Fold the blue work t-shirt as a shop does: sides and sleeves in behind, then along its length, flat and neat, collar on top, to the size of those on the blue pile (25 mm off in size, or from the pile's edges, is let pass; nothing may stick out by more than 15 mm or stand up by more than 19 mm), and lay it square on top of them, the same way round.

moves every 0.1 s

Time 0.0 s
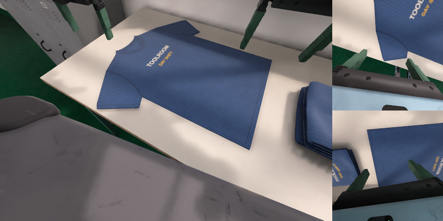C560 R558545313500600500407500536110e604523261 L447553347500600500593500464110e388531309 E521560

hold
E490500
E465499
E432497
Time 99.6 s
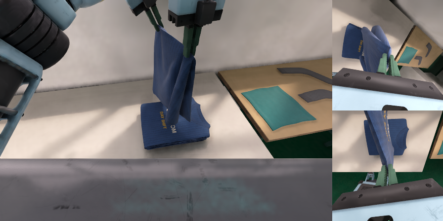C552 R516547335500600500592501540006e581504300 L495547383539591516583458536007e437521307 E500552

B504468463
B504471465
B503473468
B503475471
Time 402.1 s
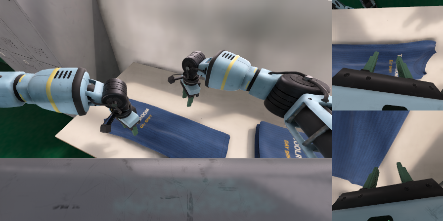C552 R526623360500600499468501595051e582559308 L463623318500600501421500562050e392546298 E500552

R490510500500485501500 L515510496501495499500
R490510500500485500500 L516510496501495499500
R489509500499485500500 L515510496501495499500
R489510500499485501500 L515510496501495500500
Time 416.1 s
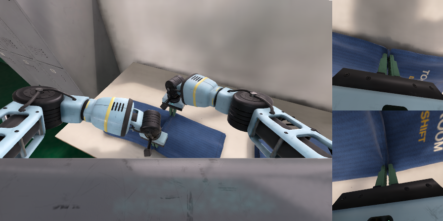C552 R509651359498600495409500541007e560572306 L489651313502600504409500541006e415567305 E500552

R501482500 L500482500
R501480500 L500481500
R500481499 L500481500
R500481500 L500481499
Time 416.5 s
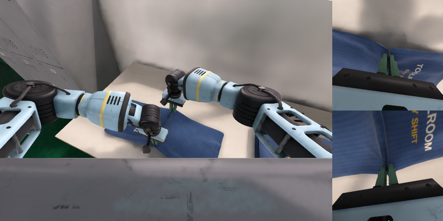C552 R509642359498600495409500541007e563568308 L489642313502600504409500541006e414562306 E500552

R500481500 L500480499
R499481500 L500480499
R500482500 L500482499
R500489500 L500489500e500490502
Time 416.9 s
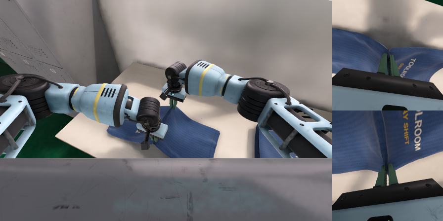C552 R509633359498600495409500541007e565564309 L489633313502600505409500541006e413558306 E500552

hold
hold
hold
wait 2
R500501499
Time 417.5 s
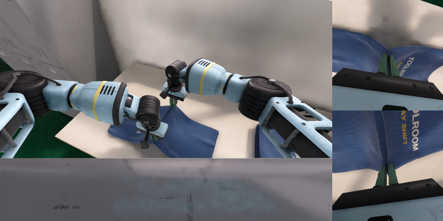C552 R509632359498600495409500541007e566563309 L488633313502600504409500541006e413556307 E500552

hold
hold
L500500499
hold
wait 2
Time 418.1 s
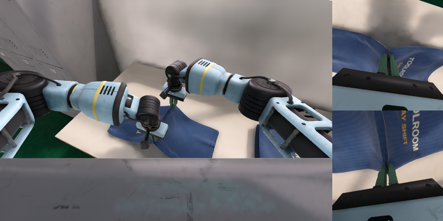C552 R509633359498600495409500541007e566563309 L488633313502600504409500541006e413556307 E500552

R500489499 L500489500501501500500
R500477499 L500477500
R500473500 L500473500
R500476500 L500476499
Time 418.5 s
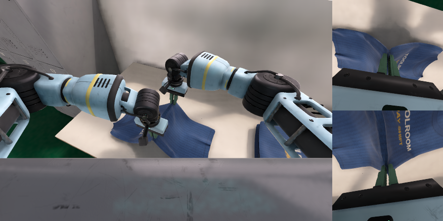C552 R509624358498600495409500541007e568559310 L488624313502600505409500541006e412552307 E500552

R500477500 L500477500
R500476500 L500476501
R500476500 L500476500
R500476500 L500476499
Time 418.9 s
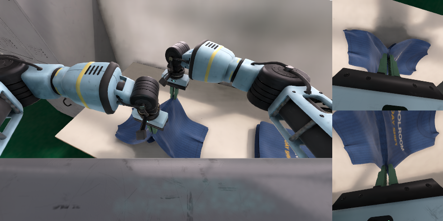C552 R509613359498600495409500541007e569554311 L488613313502600505409500541006e411547307 E500552

R500476500 L500476499
R500476500 L500477500
R500476500 L501476500
R500477500 L500476500e499484499
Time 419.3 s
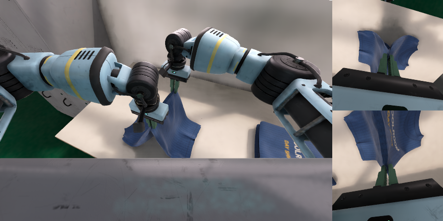C552 R509603358498600495409500541007e570549311 L489603313502600505409500541006e410541307 E500552

R500476500 L500476500500501500500e498484498
R500476500 L500477500e498486498
R500477500 L500477500e499487499
R500477500 L500476500
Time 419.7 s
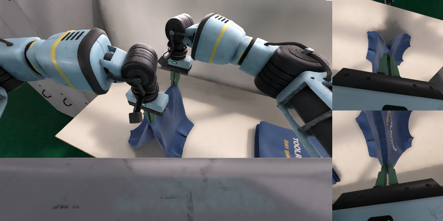C552 R509593359498600495409500541007e569544311 L489593313502600505409500542006e410535306 E500552

R500476500 L500476500
R500475500 L500476500
R500476500 L500476500
R500476499 L500476500
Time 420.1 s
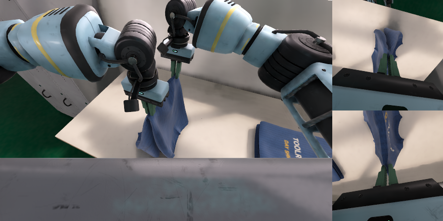C552 R509582359498600495409500541007e569538311 L489582313502600505409499542006e410529306 E500552

R499476500 L500476500
R500477500 L500477500
R500476500 L500476500
R500476500 L500476500
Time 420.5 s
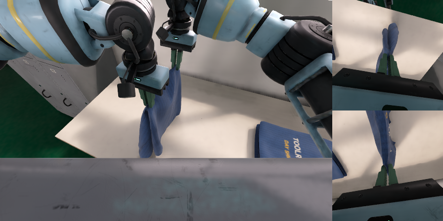C552 R509573359498600495409500541007e567533311 L489573313502600505409499542006e410524305 E500552

R500476500 L500476500
R500478500 L500478499
R500481500 L500481499
R500486499 L500486500
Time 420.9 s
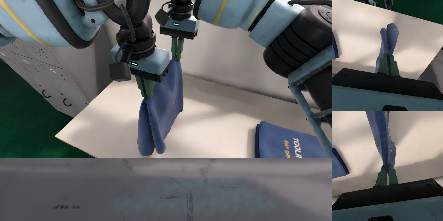C552 R509563359498600495409500541007e565528310 L489563313502600505409499542006e411520304 E500552

R500488500e498488498 L500489500
R500489500e497486497 L500489500
R500488500e497489497 L500488500
R500489500 L500488500
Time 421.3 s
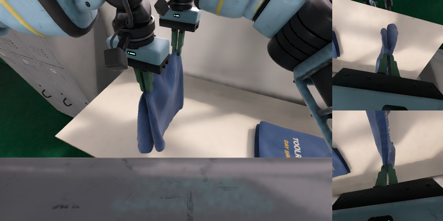C552 R509558359498600495409500541007e564523309 L489558313502600505409499542006e411517303 E500552

R500494500 L500494500
hold
hold
hold
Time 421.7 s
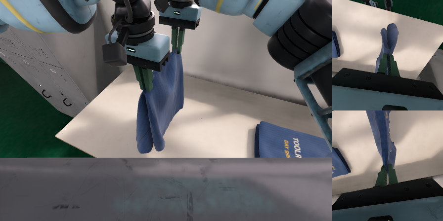C552 R509557359498600495409500541007e564522309 L489557313502600505409499542006e411516303 E500552

hold
hold
hold
hold
